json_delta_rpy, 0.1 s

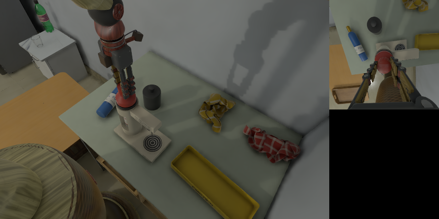R 454 95 284, 0 0 -100, -1 -100 0, 40. Camera 219 -325 801, 42 40 -81, 71 -71 2

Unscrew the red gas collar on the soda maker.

{"arm": {"grip": 0.38}}
